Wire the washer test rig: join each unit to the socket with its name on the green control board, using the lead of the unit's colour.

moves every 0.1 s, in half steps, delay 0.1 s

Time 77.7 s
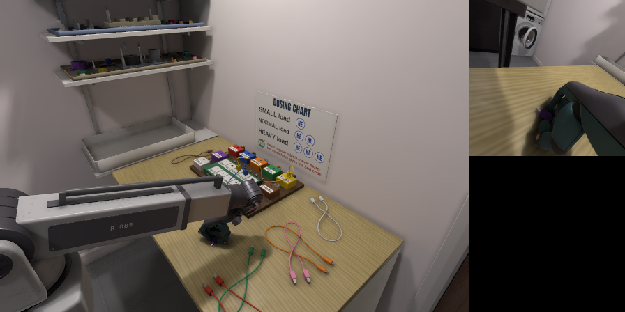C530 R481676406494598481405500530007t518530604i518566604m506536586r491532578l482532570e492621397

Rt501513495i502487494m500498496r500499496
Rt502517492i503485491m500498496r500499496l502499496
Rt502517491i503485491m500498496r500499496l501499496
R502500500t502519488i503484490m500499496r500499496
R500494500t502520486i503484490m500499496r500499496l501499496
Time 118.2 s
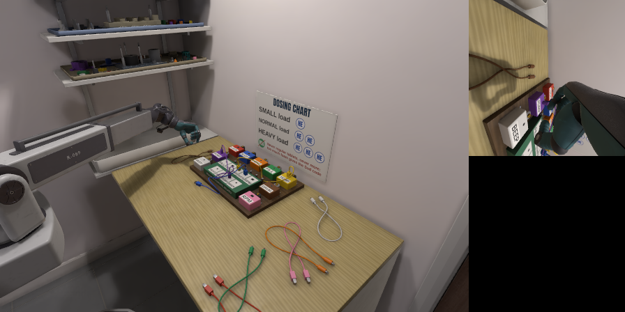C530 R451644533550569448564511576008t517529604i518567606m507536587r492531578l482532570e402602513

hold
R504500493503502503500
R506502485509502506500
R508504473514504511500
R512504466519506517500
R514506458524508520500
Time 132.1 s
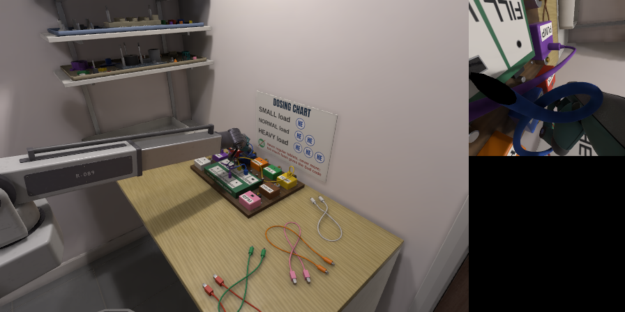C530 R518658536568566532452506588000t515538603i519563602m507532570r493529564l483531556e481617481

R504510501
hold
hold
R505510503
R507512504
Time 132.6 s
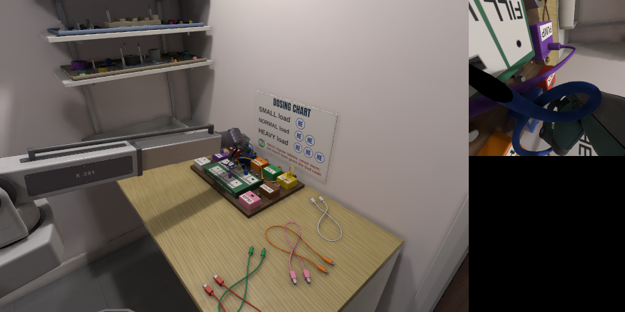C530 R518657536568566533452506588000t515538603i519563602m507532570r493529564l483531556e481617481

R507514504t507528475i508470475r499500499
R507518504
R508522502
R508526502
R508530502
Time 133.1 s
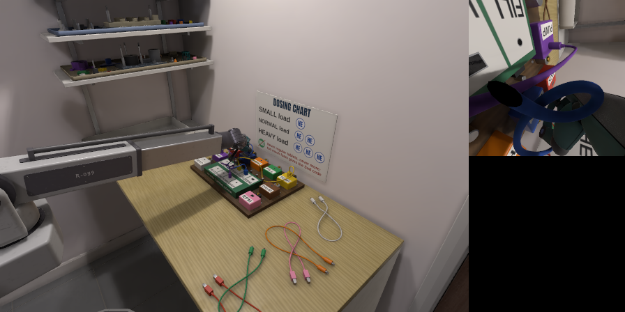C530 R518658536568566533452506588000t515538603i519563602m507532570r492529564l483531556e482617481

R508530502
hold
R504518501
R504514501
R504510501
hold
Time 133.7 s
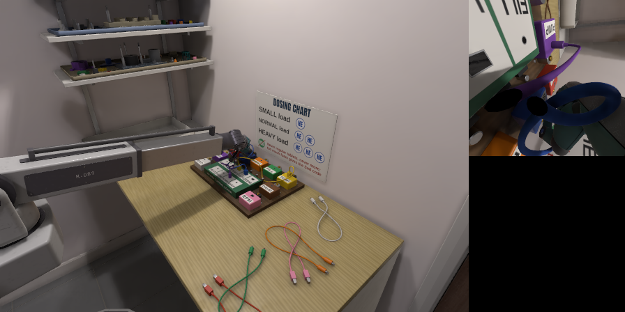C530 R519659536568566533452506588000t515538603i519563602m507532570r492529564l483531556e482619481

hold
hold
Rt507526478i507472479m500500501r500501500l500500502
Rt504514490i503482491m500500503r500500503
Rt503499500i500497501m500502509r499501510l500500509
Rt501491501i499504503m500502510r499501508l500501512
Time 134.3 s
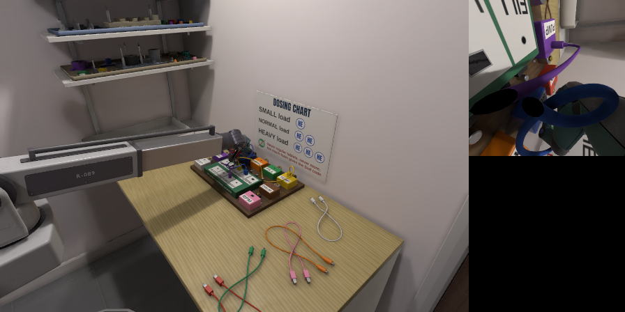C530 R519659537568566533452506588000t516537603i519562602m507532572r492529566l483531558e482618481

Rt501490501i498506503m500502509r499502508
Rt501491501r500502505
Rt501494500i499503501m500501503r500502506l500501504
Ri499500500m499501504r500502506
R500502500t501499500i500499500m499502505r499502506
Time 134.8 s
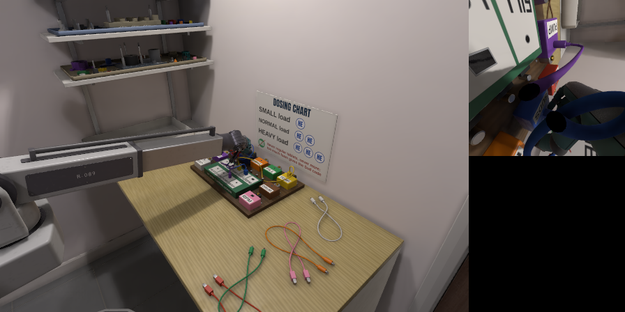C530 R519660536568565533452506588010t517526604i517568606m507535582r492531577l482532569e482619481

R496498499m499502505
R489494495t500501500m500503506l500500501
R478486491t500501500m500502504r500501501
R470474487t499503500m500500501r500500499
R470462481m500499499r501499497
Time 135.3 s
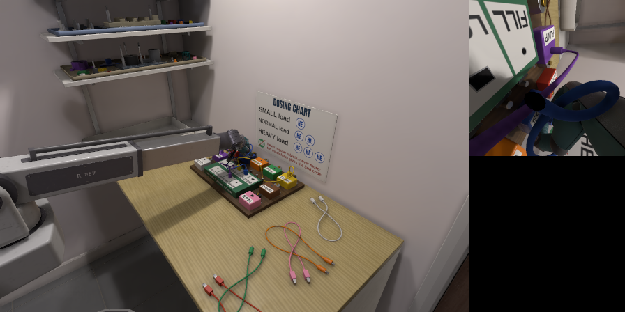C530 R515658535568566533452506588010t518527604i518567605m506537589r491533582l482532571e479617480

R473454475r501499497
R473448473
R479452477r500499498
R486462482
R494480488
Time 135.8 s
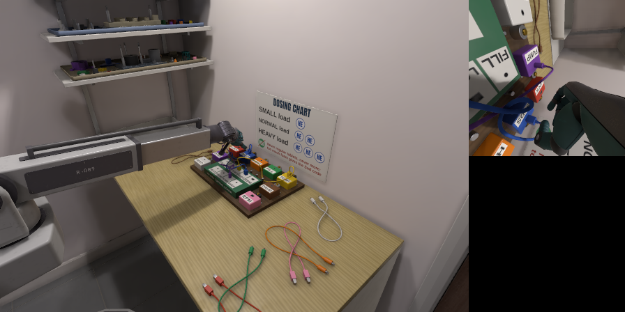C530 R508646529568565533452506588007t517529604i518566605m506536587r492532579l482532571e471607474

R499492496
hold
hold
hold
R501490494502502500500
R501480486503504503500
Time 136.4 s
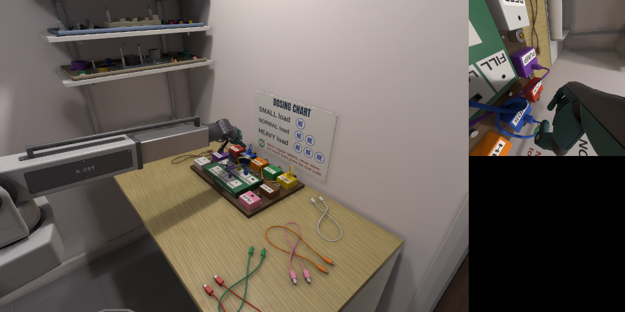C530 R507644528568566533452506588007t517529604i518566605m506536587r491531578l482532570e470605473

R502470474505508507500
R502466466506512510500
R503472470506512508500
R503482480505508505500
R502492490
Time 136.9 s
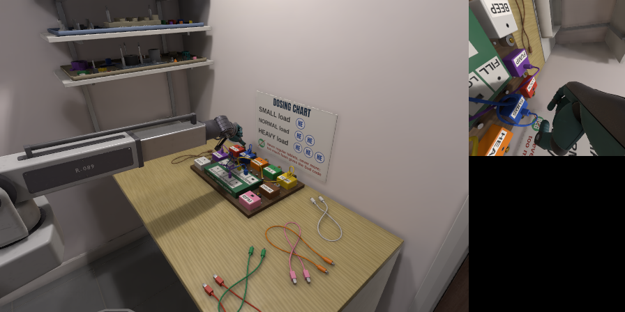C530 R507637522567568530459499591007t517529604i518566605m506536587r491531578l482532570e469599467

hold
hold
B501500500
B509499500
B522497500
R506504501 B533495500
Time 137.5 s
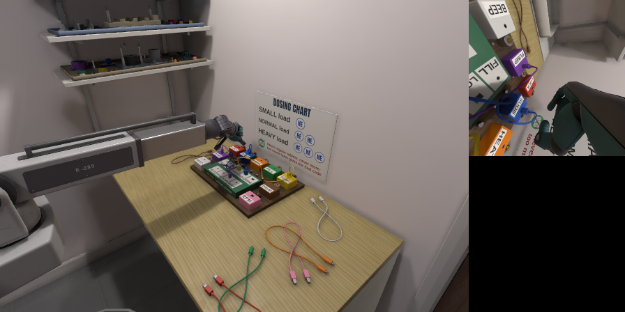C530 R508636521567568530460498592007t517529604i518566605m506536587r491531578l482532570e470599466

B535495499
B526496499
hold
hold
hold
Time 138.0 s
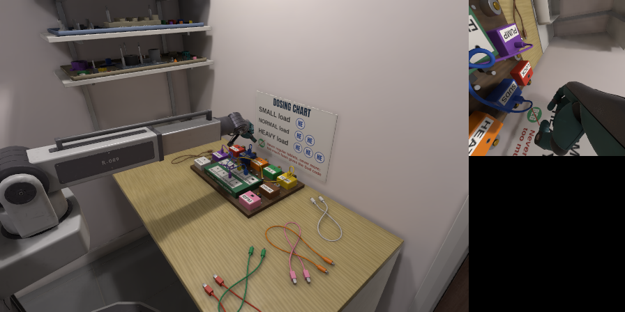C530 R521637530566569530460499592007t517529604i518566605m506536587r491531578l482532570e481598474

hold
hold
hold
hold
hold
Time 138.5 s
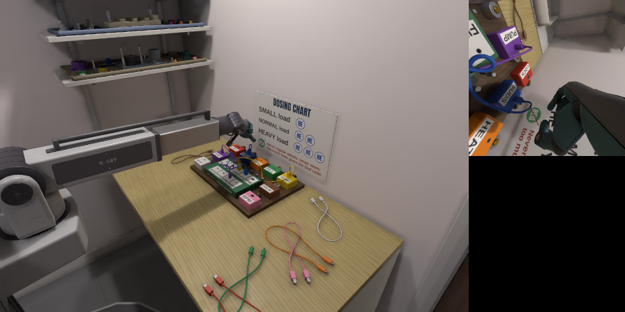C530 R519636529567568530460499592007t517529604i518566605m506536587r491531578l482532570e481598474

R502500492502502502500
R502498482503506505500
R502498464508514510500
R502496447511520513500
R503498435513524515500
R504498431514524518500
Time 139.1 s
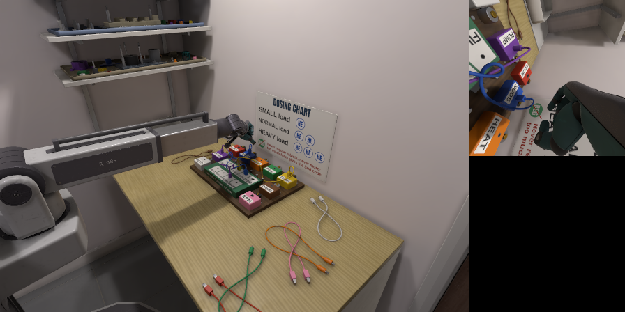C530 R519636522565571528469491595007t517529604i518566605m506536587r491531578l482532570e479599467

R504498429514526520500
R504500429514526518500
R504502429514526518500
R504506431514526518500
R504510429514526518500
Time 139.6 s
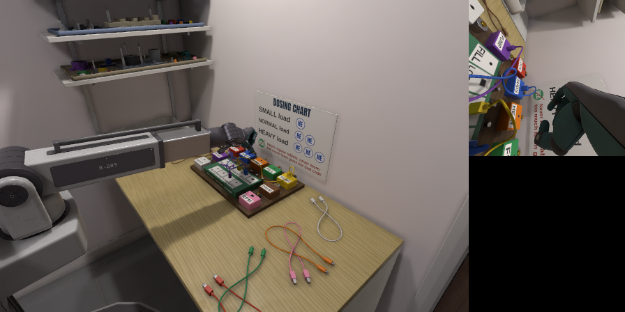C530 R519636503559577524494475597007t517529604i518566605m506536587r491531578l482532570e474600451

R504512429514526518500
R504512429514526520500
R504514429514526520500
R504516429514526518500
R504514429514526518500
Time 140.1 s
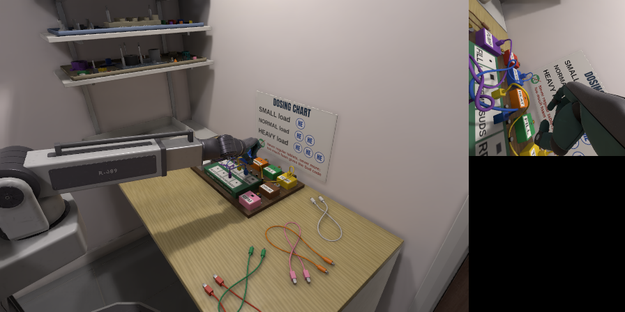C530 R520639485551583522521463590007t517529604i518566605m506536587r491531578l482532570e470603435

R504514429514526518500
R504514429514526518500
R504516429512526519500
R504516427512526519500
R504514429514526518500
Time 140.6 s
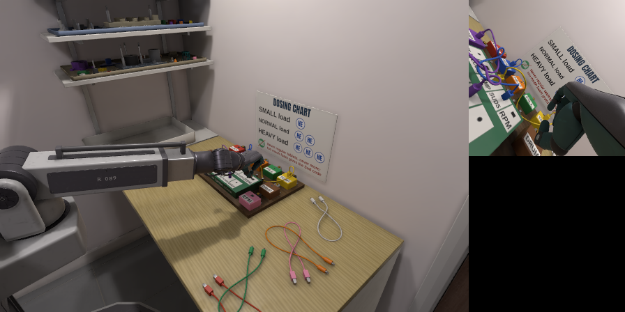C530 R520643466542588523548457576007t517529604i518566605m506536587r491531578l482532570e466606421

R504514429514526518500
R504516429514526520500
R504516427514526520500
R504516429514526518500
R504516429512526517500
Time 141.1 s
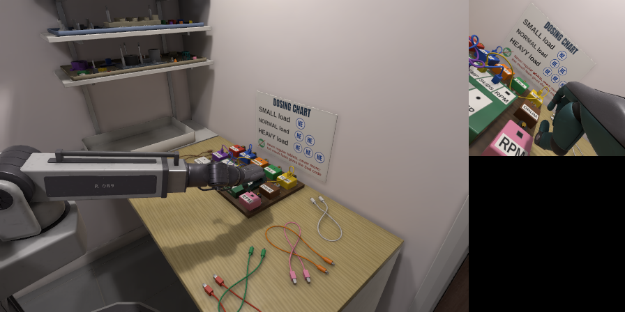C530 R520647447533590527571457556007t517529604i518566605m506536587r491531578l482532570e463609408

R504516429512526519500
R504514427514526520500
R504516427514526518500
R506516430512526517500
R506516430512526519500
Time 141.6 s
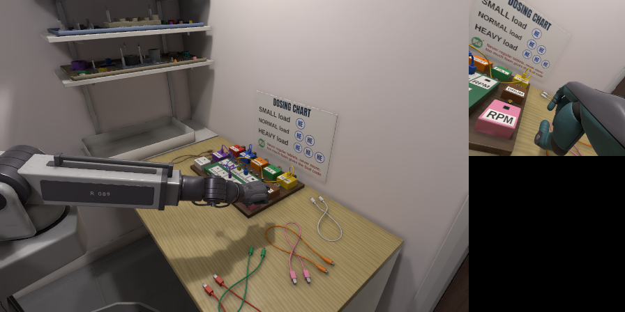C530 R520651428525591533588464532007t517529604i518566605m506536587r491531578l482532570e461611395

R508516430514526520500
R506516428514528518500
R504516427512528517500
R502516429512526519500
R502516429514526520500
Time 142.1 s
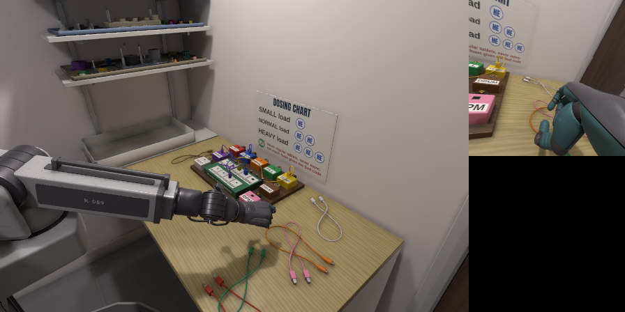C530 R520655409519589540597477505007t517529604i518566605m506536587r491531578l482532570e461612383

R500516428514526520500
R500516430512526517500
R500518436512524517500
R501522443511520515500
R501530461506514510500
